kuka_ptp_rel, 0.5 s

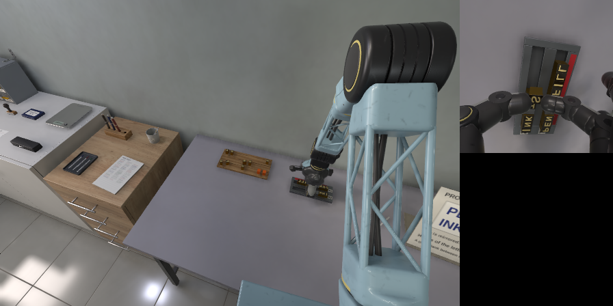R joints -12 40 -10 117 14 14 -11, 678 27 810, 17 -4 -99, 99 5 17, 10, tips 0 -18 158, 30 95 176, 0 15 160, -30 100 174. Torso joints 493. Camera 18 224 1645, 67 17 -72, 25 -97 0

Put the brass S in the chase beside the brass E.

PTP_REL {A1 -2.47, A2 0.66, A3 -2.42, A4 -0.19, A5 1.35, A6 0.22, A7 3.84}
GRIP(0.0)
